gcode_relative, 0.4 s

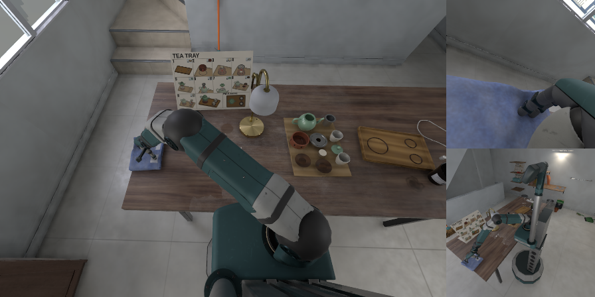R 464 548 25, -1 -1 -100, 61 79 -2, 95, tips 17 -8 122, 21 96 127, 4 107 125. Base. Head 0 60. Camera 6 173 848, 50 0 -87, 0 -100 0

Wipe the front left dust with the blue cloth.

G91 G1 X-1.2 Y-15.1 Z-0.1 A-0.1 B0.0 C-0.5 S91.4
M100 (index) 0.4 1.5 -0.3
